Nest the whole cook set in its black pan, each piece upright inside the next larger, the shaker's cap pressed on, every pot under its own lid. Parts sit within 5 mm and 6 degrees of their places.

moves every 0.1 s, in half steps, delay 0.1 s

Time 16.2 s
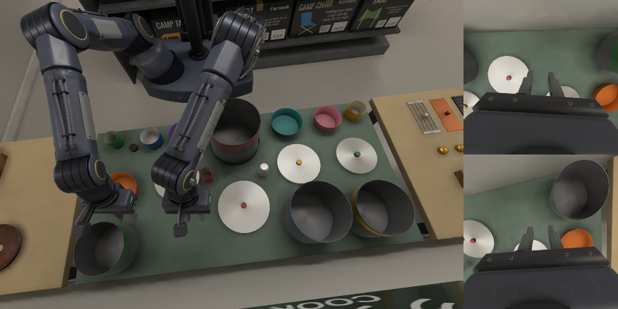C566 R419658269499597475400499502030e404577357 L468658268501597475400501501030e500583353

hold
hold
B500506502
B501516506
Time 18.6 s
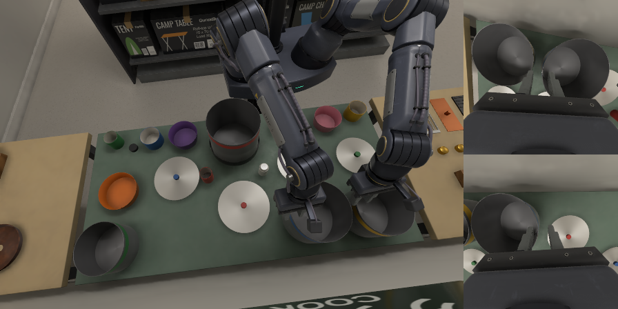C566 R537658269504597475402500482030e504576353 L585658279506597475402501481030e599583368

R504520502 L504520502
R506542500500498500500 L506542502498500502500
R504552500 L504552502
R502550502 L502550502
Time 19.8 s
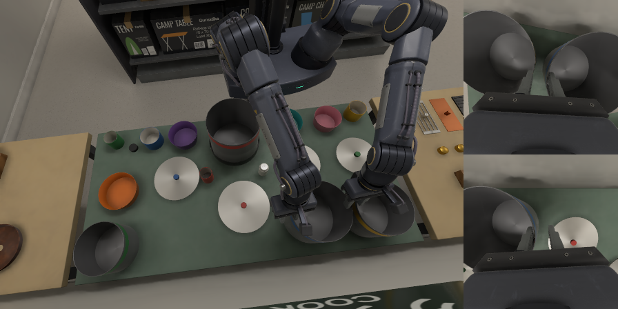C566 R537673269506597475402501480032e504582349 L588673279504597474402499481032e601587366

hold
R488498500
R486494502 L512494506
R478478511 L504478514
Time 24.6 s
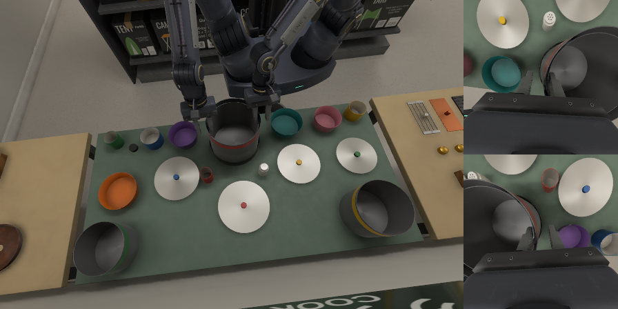C566 R470671346507597475402501480033e468550405 L522670356503597474402498481033e567558401

hold
hold
R498498500 L506500502
R506498504 L498498502
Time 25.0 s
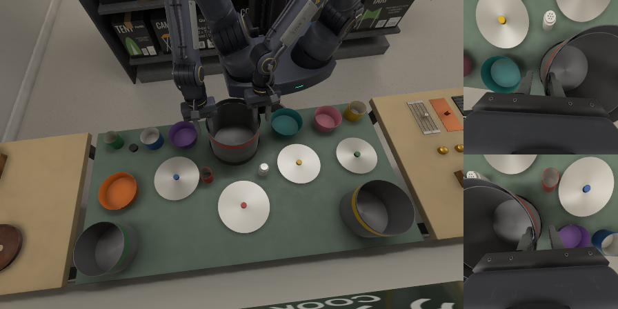C566 R471671346506597475402501480031e468550405 L521671356503597474402498481031e567559400

R512496506 L492496502
R516488506 L488488500
R510464504 L494464500
R506438502 L504440498
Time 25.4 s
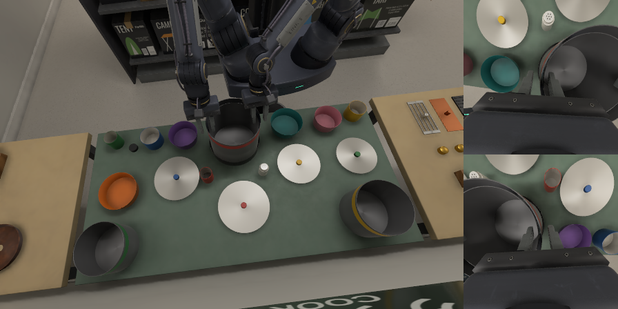C566 R473669347505597475402500481030e468550407 L520669356505597475402500481030e566559400

R514416496 L520420489
R530410485 L537414479
R555424468 L561430462
R577452456 L579456450
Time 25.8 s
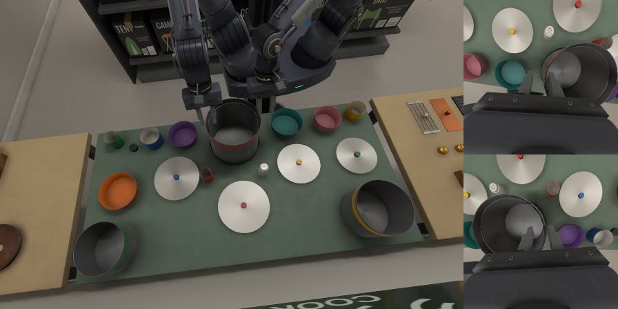C566 R477652344505596474402500481030e464550422 L525652352505597474402500481030e575554404

R590478445500502500500 L590480441500502500500
R594496443 L594498441
R594506445500502500500 L592508443500502498500
R596510445500502500500 L592512443500502498500
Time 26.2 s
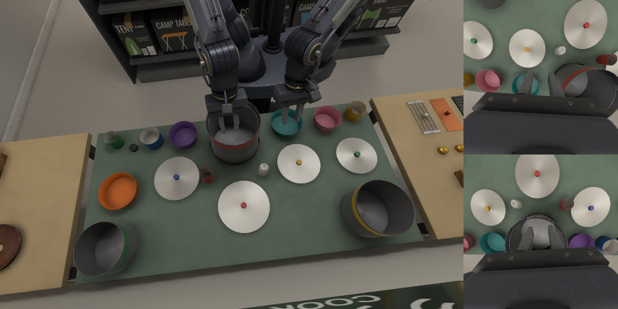C566 R497648332504597475402500482030e468549410 L545649339505597475402500482030e588553403

R594510445498502500500 L590514443
R594512445498502500500 L592512441498502500500
R594514445498504500500 L592512443500504500500
R594514445 L592514443500504498500
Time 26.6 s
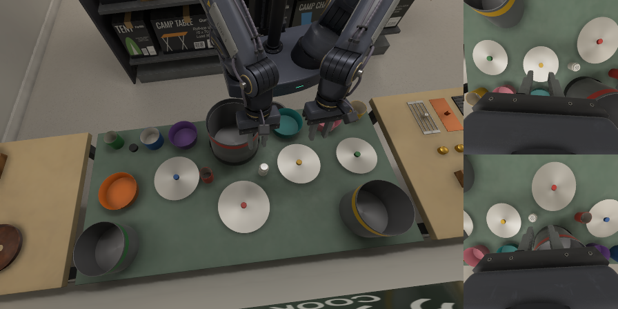C566 R520651317503597474401499485030e483551387 L567652324504597475401500484030e600556397

R591514447500502500500 L590514443
R591514447 L590512443
R590516445498502500500 L590512443500502500500
R592516445498504500500 L590512443500504500500
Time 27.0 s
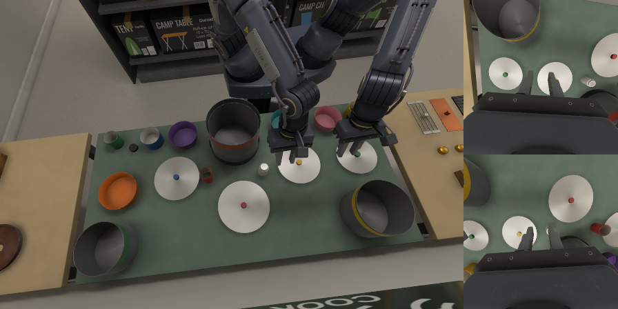C566 R540655305502597474401499486030e499557373 L587656311505597475401501486030e607561390

R592514445 L590512443
R590512445498502498500 L588512443498502498500
R592514445498502498500 L590512441498502498500
R590514445500502500500 L590512443
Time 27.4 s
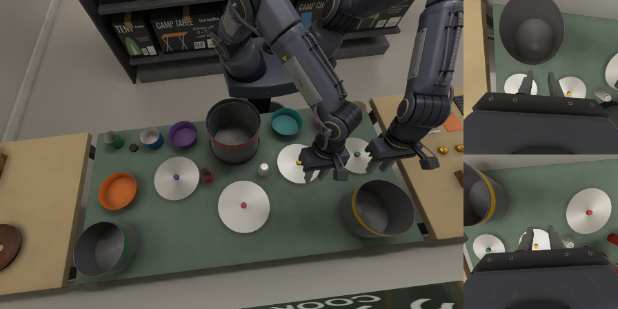C566 R561658292502597474401499489030e515568363 L607659297505597475401502488030e615569383

R590514445500502500500 L590512443500502500500
R590514445498502500500 L588512443
R585512448 L581512448
R573508456 L569510456498500498500
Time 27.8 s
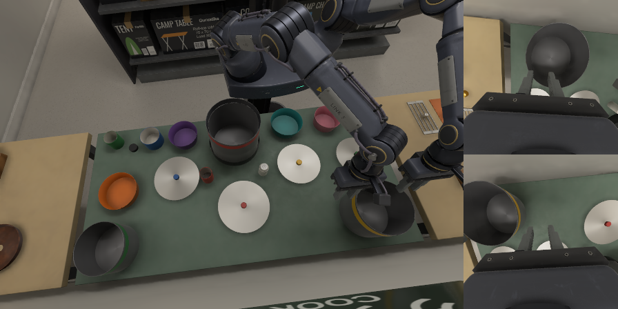C566 R580662280500597475401498490030e531587354 L627662285504597475401501489030e622581375

R559506464 L557506464
R539502473 L537504475
R520500485 L520500487
L504498498
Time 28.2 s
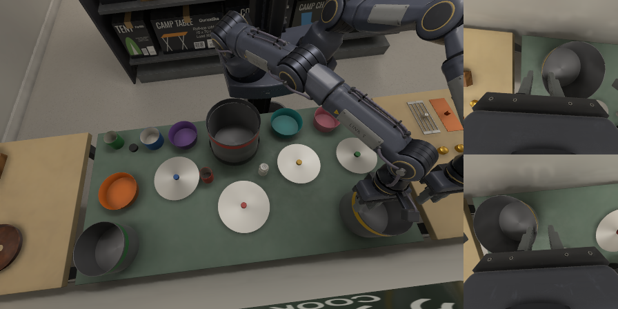C566 R590663274501597474401498490030e540603351 L636663279505597475401502489030e624589371

hold
hold
hold
hold
R494498504 L496498502
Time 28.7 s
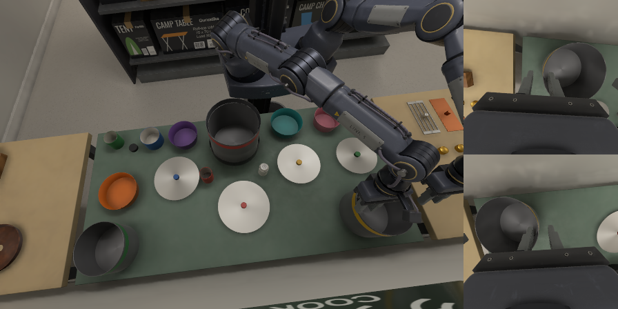C566 R590663273501597474401498490030e541606351 L636663279505597474401502489030e624590370

L494498500
R494498504
hold
hold
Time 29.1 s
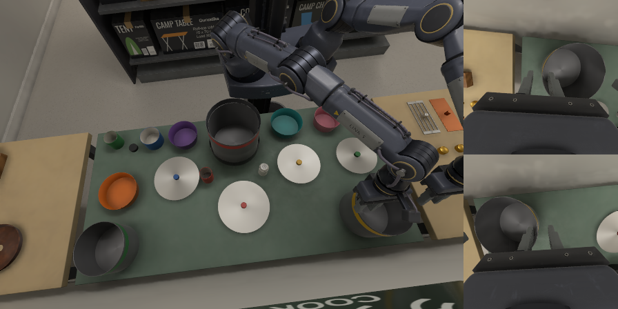C566 R590663274501597474401498490030e541605351 L636663278505597474401502489030e624590370

hold
R500520502500498498500 L500522506500500502500
R502544502500498496500 L500544508500500504500
R500556502 L500556504
R498552504 L498552502
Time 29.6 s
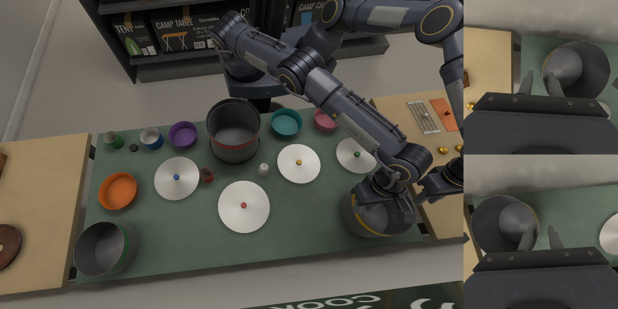C566 R590670273503597474401500489030e540606350 L636670279503597475401500489030e626593369

R496546504 L498544502
R496530502 L500530502
R490516502 L506516504
R484504502 L510504506
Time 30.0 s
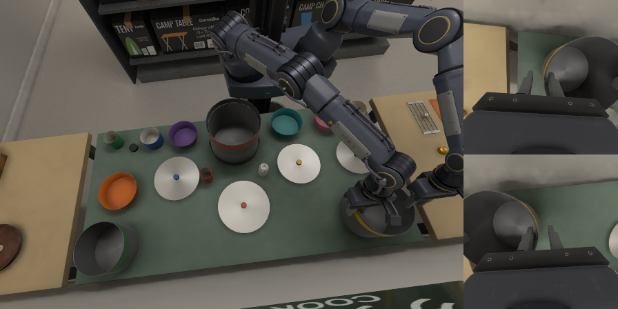C566 R590679274503597474401500489030e540608350 L637679279503597475401500489030e626596368

R484498500 L510498504
R484498500 L510496504
R484498498 L512496504
hold
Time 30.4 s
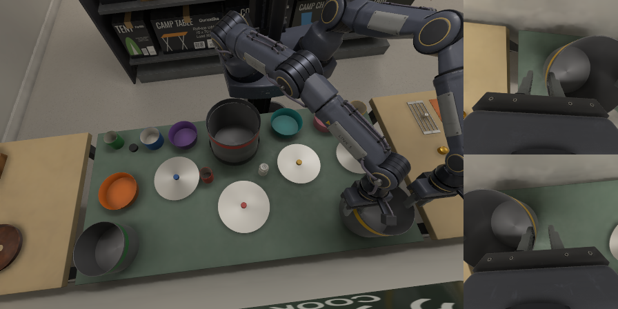C566 R589679274504597474401501489031e539606349 L637679279502597475401499489032e627597368

hold
R472482507 L500482512e506490508
R458464515 L485464520
R443446526 L469444531
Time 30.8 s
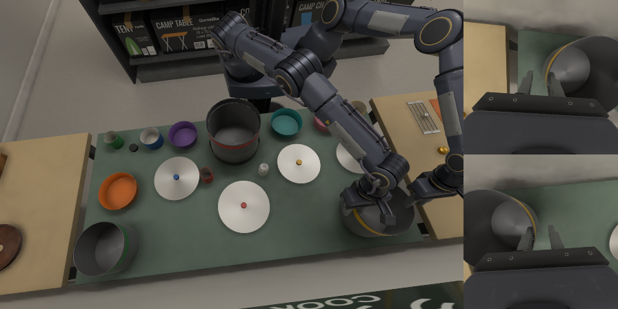C566 R587677275504597474401501489032e536599350 L636678280501597475401499489032e627593370

R429438534 L455434539
R417432540 L443430546
R411434545 L437434550
R411442547 L437440552
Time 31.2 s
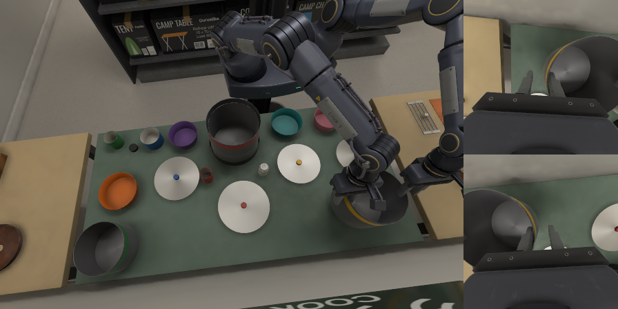C566 R576666282504596474401501488032e527583355 L625666287502597474401499489032e624581376

R409444547 L435442552
R405446549 L431444554
R405450549 L431448554
R407450549 L433450552
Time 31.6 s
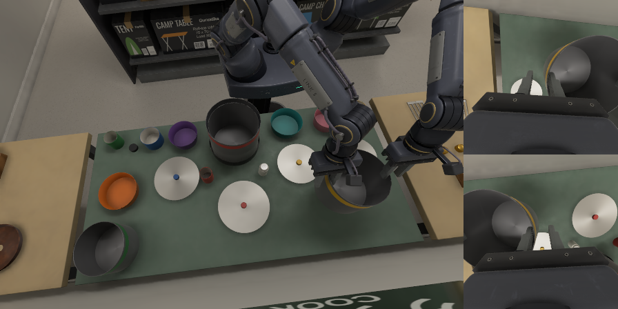C566 R557652294505596474401502488032e508563367 L606653299502597474401499489032e616565388

R405450549 L431450554
R403452551 L429450554
R403452551 L430450556
R403452551 L430452556
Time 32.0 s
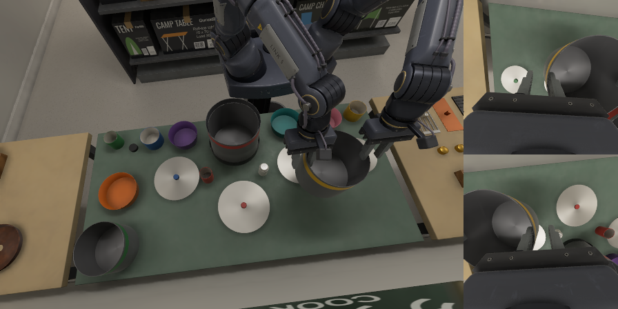C566 R542644303505596474401502488032e497555377 L591644309502597474401499489032e612559394

R403454551 L430454556
R403458551 L429456554
R401458553 L428456556
R403460553 L430458556
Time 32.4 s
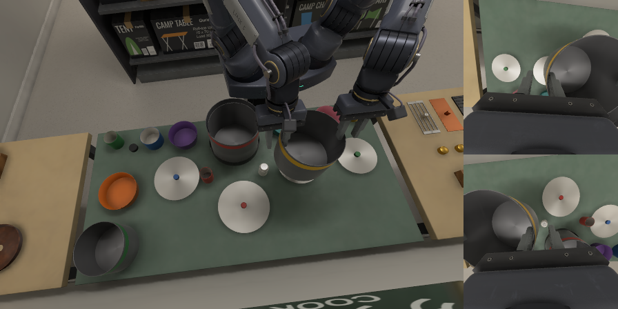C566 R524634315505596474401502488032e482550392 L573634320502597474401499489033e606554402

R403462553 L428462556
R402466555 L428466556
R400470555 L426470558
R398478557 L424478560
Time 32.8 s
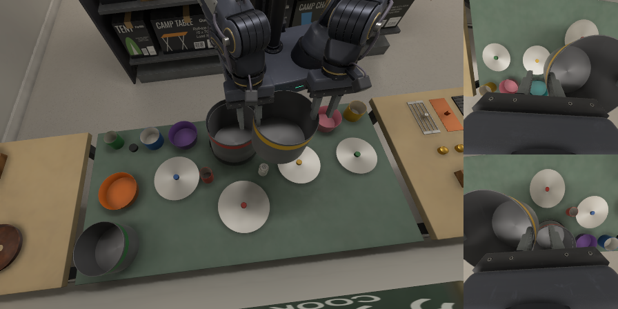C566 R503625328505596474401502488032e466550414 L552625333502597474401499489033e599550408

R400488555 L426488558
R404504555 L428504556
R405516553 L432518556
R417522546 L443524548500500498500
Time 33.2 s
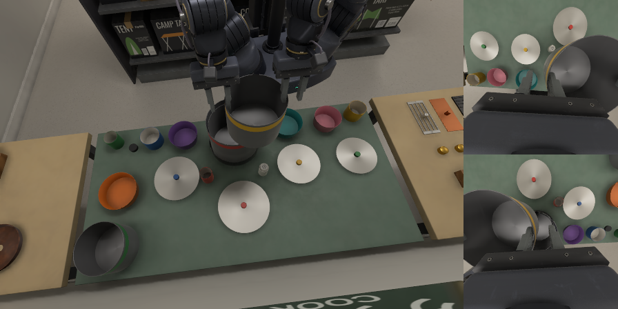C566 R484625340505596474401502488032e459554431 L533625346502597474401499489033e590550409

R431522538500502504500 L457522539
R445518528 L471518531
R457510519 L483514522
R472504511 L496506514
